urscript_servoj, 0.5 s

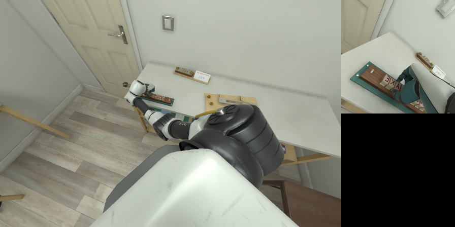R joints 32 0 53 -39 -67 70, 587 -323 39, 4 -6 -100, 50 -87 7, 10, tips 15 31 125, 15 66 125, 7 45 63, -10 42 56, -22 41 51. Torso joints 420. Base. Head -43 58. Camera 45 -50 708, 38 -35 -85, -68 -73 0
servoj([0.5587, -0.0051, 0.9271, -0.6735, -1.1638, 1.2292])
rq_move(230)
set_thumb([0.015, 0.031, 0.125])
set_index([0.015, 0.066, 0.125])
set_middle([0.007, 0.045, 0.063])
set_ring([-0.010, 0.042, 0.056])
set_little([-0.022, 0.041, 0.051])
set_torso([0.420])
set_base([0.000, 0.000, 0.0000])
set_head([-0.7464, 1.0176])

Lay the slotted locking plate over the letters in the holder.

servoj([0.5627, -0.0073, 1.0914, -0.6398, -1.2974, 1.1215])
rq_move(199)
set_thumb([0.015, 0.021, 0.125])
set_index([0.015, 0.071, 0.125])
set_middle([0.007, 0.044, 0.072])
set_ring([-0.010, 0.040, 0.062])
set_little([-0.022, 0.039, 0.056])
set_base([0.000, 0.000, -0.0001])
